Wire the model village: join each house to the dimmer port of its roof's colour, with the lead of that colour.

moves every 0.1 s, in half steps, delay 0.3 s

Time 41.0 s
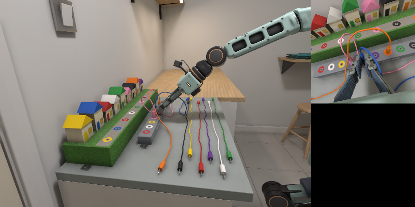C518 R499564423429569512520503598010e629489391

hold
hold
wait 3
R502496500
hold
hold
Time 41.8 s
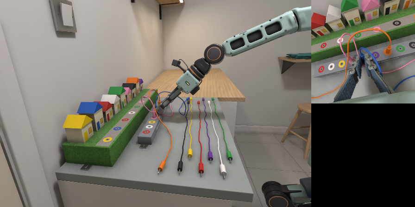C518 R499564423431571512520503598010e629489391

R502496500500500500510
hold
hold
R500502500
hold
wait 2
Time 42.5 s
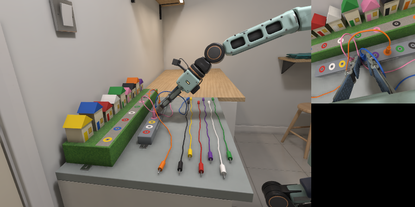C518 R500564423431571512520503598020e629489390

hold
hold
R500502500
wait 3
R518480496
R539458492502500498500
R557438490508492490500
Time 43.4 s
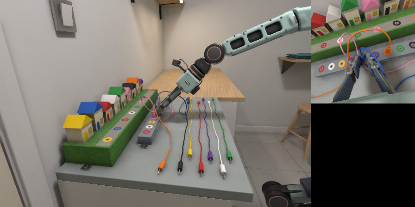C518 R500564423431571512520503598020e629489391

R563436491515480476500
R554444497522472467500
R542458504525468462500
R534474515526466460500
R530486528526468458500
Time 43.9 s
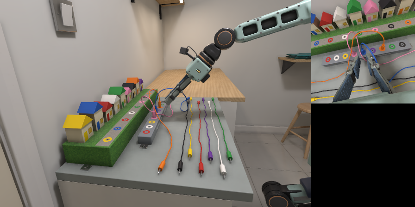C518 R512551421438577511510494599020e639486388

R527498541526466458500
R525506552528466459500
R526508556528466459500
R526508556526466460500
R524508556526468460500
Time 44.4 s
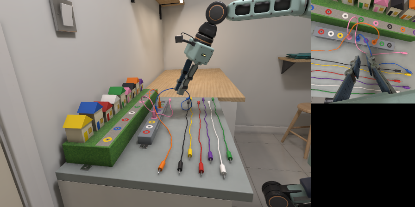C518 R521546427465592517472473592020e628490391

R524508556526468460500
R523510552526466460500
R523514552529466461500
R520518545529466461500e473514487
R516524539526466460500
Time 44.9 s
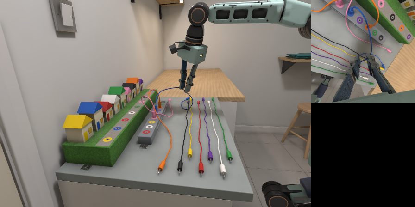C518 R528548443493594534434471569020e615497394

R511534530527468462500
R507542523525468464500
R503544516524470466500
R502540510519476474500
R502536508513486483500
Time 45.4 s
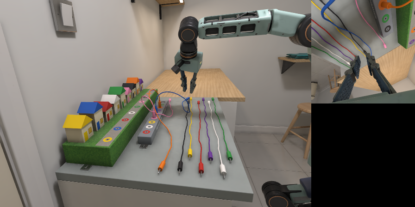C518 R532555454511581557408486538020e609500391

R501532506506494491500
R501520504
R500506502500498500500
hold
hold
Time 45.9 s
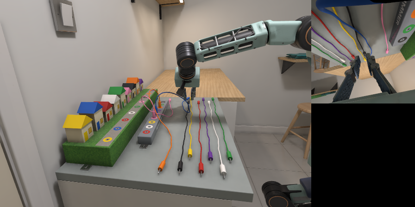C518 R533565456516571569402501522020e606502388

R503508524500500500497
R508514549
R511522563
R510524559498498500500
R507528542
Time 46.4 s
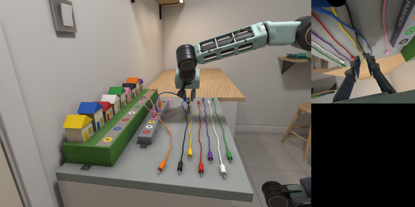C518 R534566460515571569402500521017e607502390

R503526516
R498518502
hold
hold
hold
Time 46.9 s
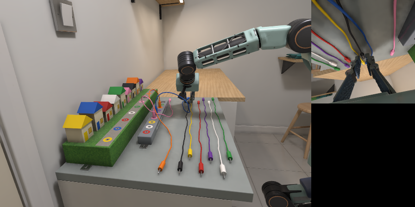C518 R535572471515571569402500520017e606503394

R500506500500500500482
hold
hold
R498504500
hold
hold
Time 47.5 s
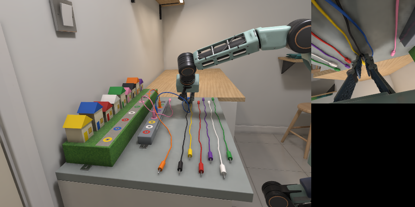C518 R536573471515571569402501521011e606503394

R496492501495500505500
R494470499487498515500
R493442497479498527500
R491422494471500537500
R486428491468502543500
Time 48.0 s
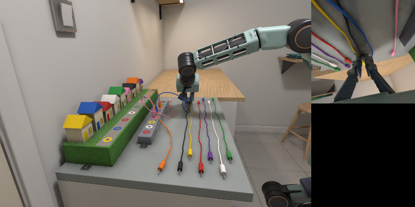C518 R535571471513573567402499521010e608501395

R481444488467506546500
R479462486469512547500
R479472486471514547500
R478476484471514547500
R476478485469516547500
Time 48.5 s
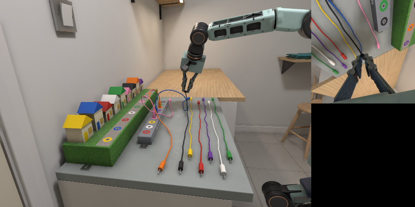C518 R531554468483588544409469528010e623493399

R474480485469518545500
R475480487470522543500
R471482490470526541500
R470486492471530537500
R470490494471534535500
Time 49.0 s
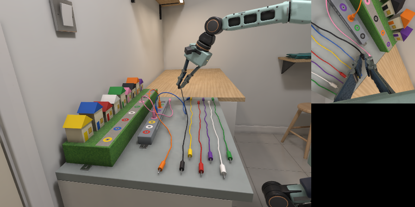C518 R524548464451583525436445554010e634489400

R468492494472538532500
R467494497472538530500
R466494495471540529500
R469494496471540529500
R469498496471538527500
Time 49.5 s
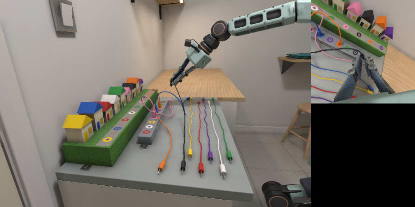C518 R516545462432570524477449583010e637488398

R475510499467532519500
R481530498461522508500
R489544498461512500500
R498550498464506495500
R502546500472502494500
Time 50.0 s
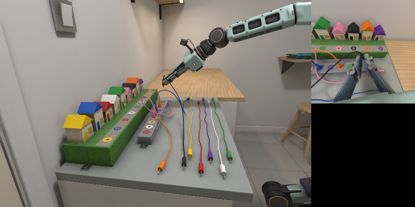C518 R508546462427562529517476596010e632489398

R500540500483500495500
R500528498
R500512500498500498500
hold
hold
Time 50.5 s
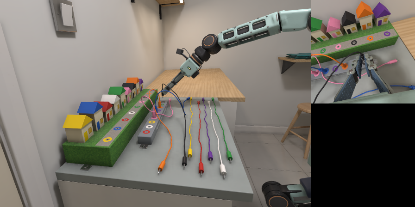C518 R507558462431571515521500598010e627492403

R500500500
hold
R500504500498500502500
R500508500493500504500
R500512500492500502500
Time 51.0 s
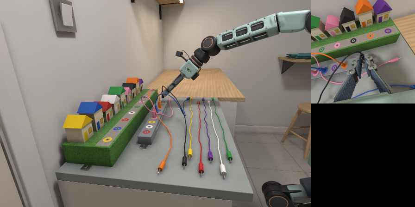C518 R507558462431571514521501598010e627492404

R500516500
R500522500498500500500
R500526500
R502534500
R502538500
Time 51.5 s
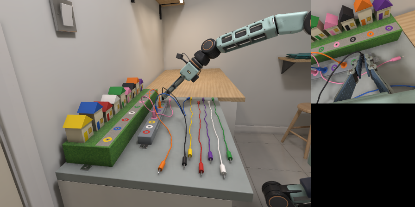C518 R507562462429570511521505598010e627493405

R502542498
R502540498
R500526498
R500514500
R500506500
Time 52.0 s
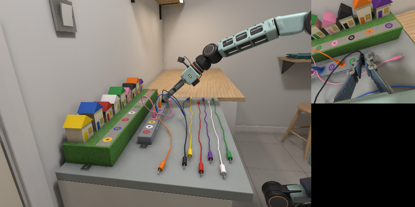C518 R507564462428568512521505598010e628493406

R500498500
R500496500
hold
hold
R500496500500500500510
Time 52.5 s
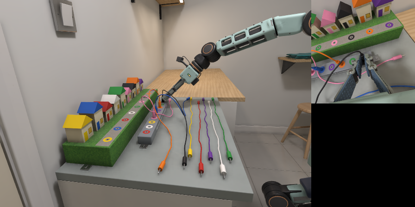C518 R507564462430571511521505598010e627493406

hold
hold
hold
hold
hold
R520480496
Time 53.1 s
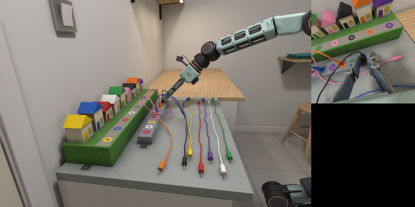C518 R507564462430571511521505598020e626493406

R542458493
R561436491491508494500
R569428486481516486500
R557434470471524478500
R539456453464530473500
R516482431461532471500
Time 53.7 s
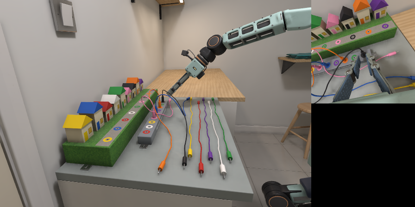C518 R519551459434574510527511596020e635489400

R504496413459534470500
R496506403459532470500
R493508399459532472500
R493508397459534472500
R493508397459532472500
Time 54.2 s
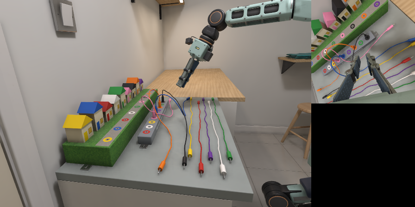C518 R524545443454589498555530578020e630490398

R493508397459532472500
R493508399459532472500
R493508397459532472500
R493508397459532472500
R492510402460532474500
